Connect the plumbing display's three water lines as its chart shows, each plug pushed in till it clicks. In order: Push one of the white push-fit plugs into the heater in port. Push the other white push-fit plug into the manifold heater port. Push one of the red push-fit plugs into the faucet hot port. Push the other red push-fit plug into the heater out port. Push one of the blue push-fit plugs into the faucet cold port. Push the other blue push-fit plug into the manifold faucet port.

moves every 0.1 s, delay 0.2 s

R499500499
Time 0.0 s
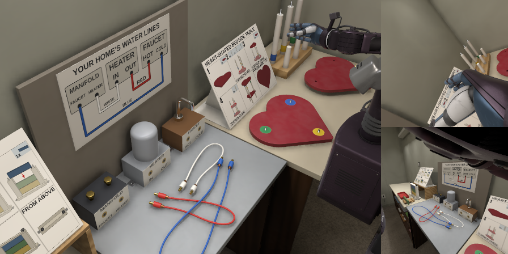C540 R582648546405518527530518594081t513490603i518589604m503590605r489590602l476588586e680652519

hold
Ri501500500r500491501l500498501
Rm501500500r500464495l502480506
Ri502500500m502500500r502446473l505455497
Rr502457456l506449473
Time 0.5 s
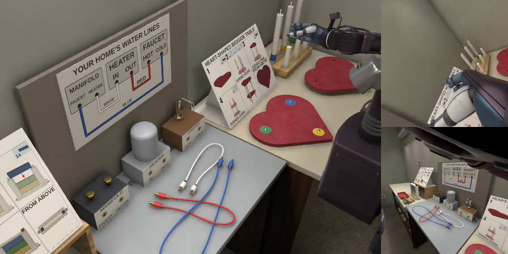C540 R582648546405517527530519594081t513490603i518589604m504590605r489576603l477582589e680653519

Rl503468461
Rr501497482l501490471
Rl500500486
Rr500501496
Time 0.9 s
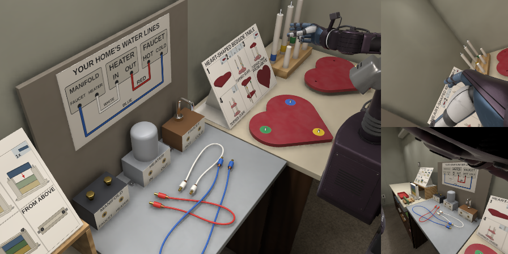C540 R582648546405518527530519594081t513489603i520589604m505590605r491533560l482532555e680653519

Rr500501496 B501502503
B503508511
B505517522
B508527533
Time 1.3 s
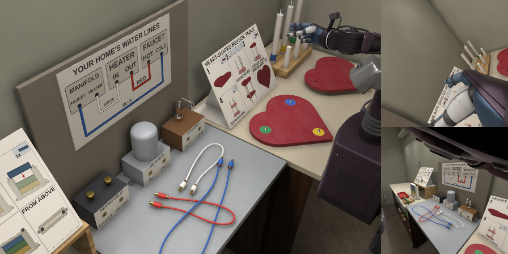C540 R580648546405517526529519594081t513489603i520589604m505590605r492534556l482532551e678653519

B511536544
B513543553
B514549562
B515555570
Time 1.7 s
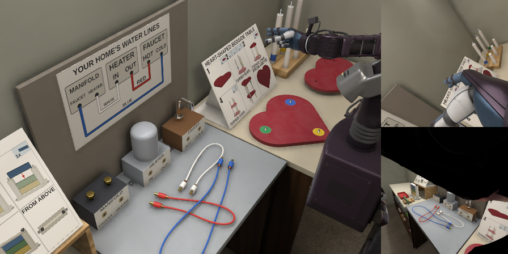C540 R553648531403518514517518597081t513489603i520589604m505590605r492534555l482532551e654652517

B516560575
B517564580
B517567583
B517567584
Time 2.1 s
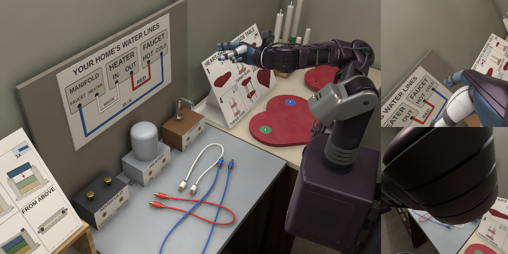C540 R511648500402517493497519598081t513489603i520589604m505590605r492534555l482532551e613652507

B517566583
B517565582
B517562577
B516558572
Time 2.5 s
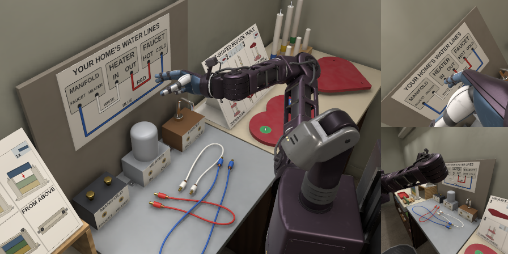C540 R473648455406518470474519595081t513489603i520589604m505590605r492534555l482532551e570653486

R501499499 B515552566
B513546558
B511538548
B509530539
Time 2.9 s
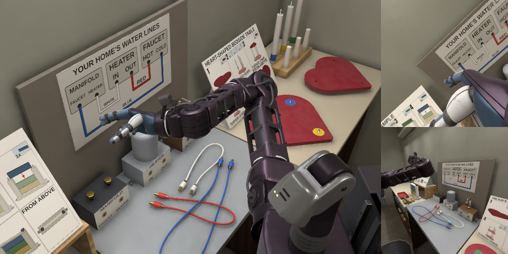C540 R450648412414518453456518588081t513489603i520589604m505590605r492534555l482532551e540653461

B507521527
B504513516
hold
hold
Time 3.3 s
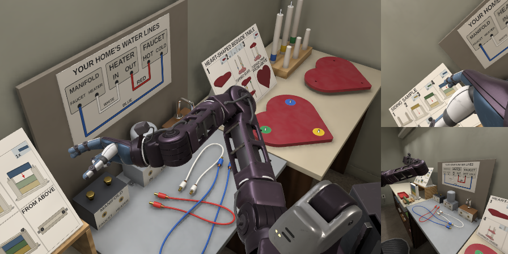C540 R443648392418518446449519584081t513489603i520589604m505590605r492534555l482532551e528653449

hold
hold
hold
hold
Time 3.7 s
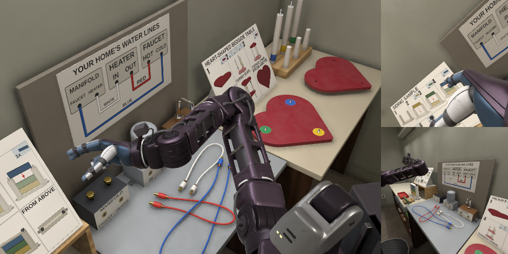C540 R444648392418517446449519584081t513489603i520589604m505590605r492534555l482532551e528653448

hold
hold
R498503504502501498500t500509501i500488501m500491500
R496506511505502496500t500512501i500485501m500488500
R492514524509503492500t500513501i500487500m500488500e502515504
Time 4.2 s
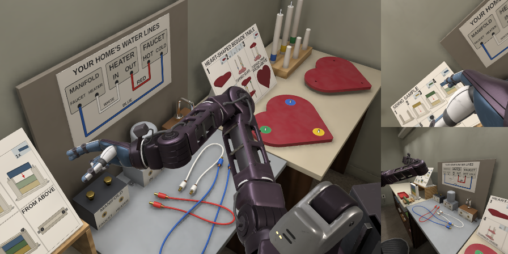C540 R444649392418518446449518584081t513491604i520586605m505588605r492534555l482532551e528653448

R489521536513504489500t500512500i500489500m500488500e510512505
R489529546516505486500t500512500i500488500m500488500e517503503
R492534552518506484500t500512500i500490500m500488500e524490500
R498539554518506484500t500505500i500495500m500495500e526487498
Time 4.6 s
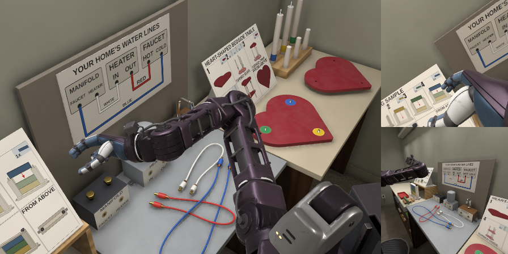C540 R440657406419537454455511588049t513508605i520568606m505571605r492534555l482532551e531657450

R504542554517505484500t500503500i500498500m500495500
R510544553516503485500t500503500i500499500
R515545550515502486500t501510498i500494499m500494498r500500499l501501499
R521546547514500488500t500502500i500499500m500499500r500499500
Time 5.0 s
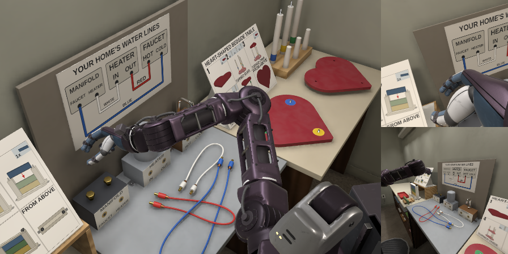C540 R440674427427562470461499592036t513514605i520562605m505563605r492534555l482532551e542651449

R525546544513499489500i500501500r500500501
R529546542511497490500r500500501
R532546540510496491500
R536547538509494492500
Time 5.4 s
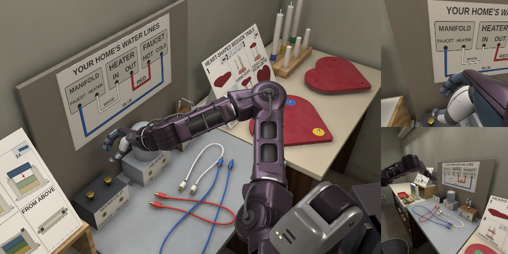C540 R449692446437576481458488590032t513517605i520562605m505562605r492534556l483533550e551647447

R539547537508492492500
R541546535507490492500
R543545534506489492500
R543544533505487492500
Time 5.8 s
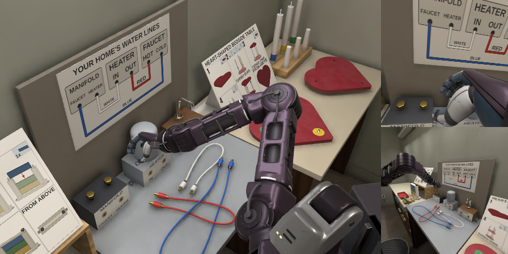C540 R464711461447583484447483583033t513517605i520562605m505562605r492534556l483533550e560649445

R544543533505486492500
R545542533505483490500
R544539532504481488500
R538530528503481486500
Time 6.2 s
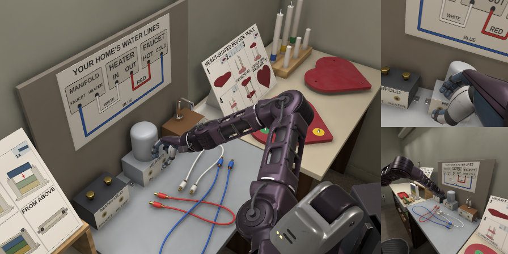C540 R482728475460589481431484570033t513517605i520562605m505562605r492534556l483533550e566654446

R531522525503482486500
R522517520503485487500e480504507
R516516516503488490500
R509513511502493493500
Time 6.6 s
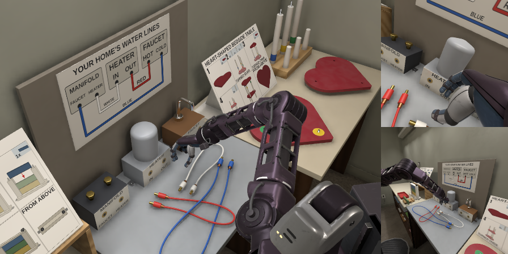C540 R495738485481596477414495550033t513516605i520562605m505562605r492534556l483533550e559655448

R505510506501496496500
R501506502
R500502500
hold
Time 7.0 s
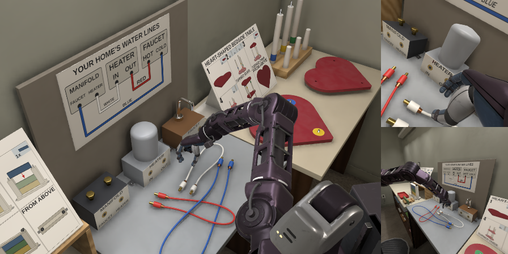C540 R498743489489597478410500544033t513516605i520562605m505562605r492534556l483533550e556658449

hold
hold
hold
R499499498
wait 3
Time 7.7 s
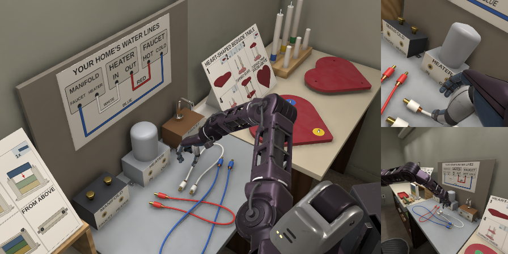C540 R498743489489597478410500544033t513516605i520562605m505562605r492534556l483533550e556658449

R498503496t500506499i500498500m500498499r500500499
R497507493t501519495i499491498m500491497r500500498l500500499
R495515487500499500500t500507499i500497500m500497500r500500499l500499500
R494522483t502518495i499491498m500491498r500500498l500500499
R493527481499499501500t499491502i501502501m500502501r500500501l500500501
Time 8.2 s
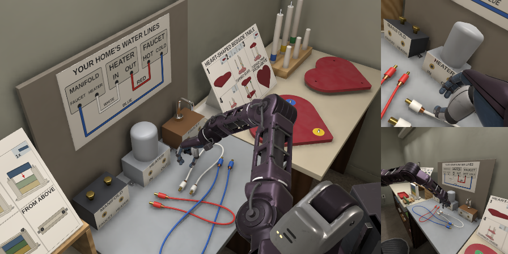C540 R498745487489597478410500544015t513529602i519556604m505556604r492534555l482533549e556660450

R494528484
R495526488
R497521493t500495501m500502501
R499514496
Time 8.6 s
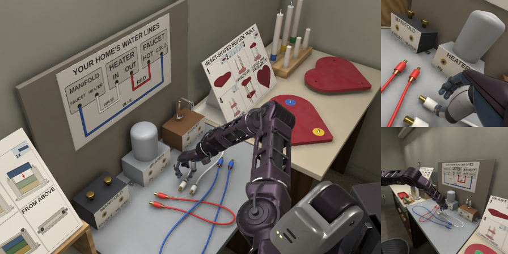C540 R495756481488597477410499543024t512522604i520558605m505558605r492534555l482533550e556667451

R499509498
hold
R499501499
hold
